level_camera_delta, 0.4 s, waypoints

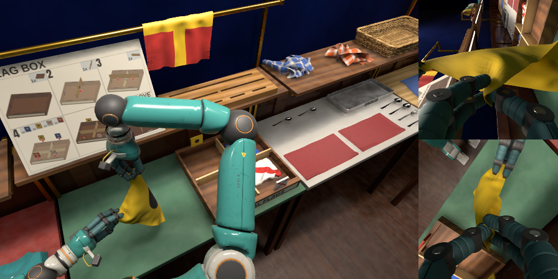R -215 618 463, -1 100 0, -94 -1 34, 0, tips 0 -5 146, 12 2 147, -12 7 147. L -273 756 406, 65 0 76, -4 100 3, 0, tips 0 6 146, 12 -5 148, -12 -5 148. Base. Camera 1795, 1 71 70, 100 -2 0

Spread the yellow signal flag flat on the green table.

R501503497499529500500t500511495i500492496m500492497 L485489491505512522500t500486494i500512495m500511495 B500500500
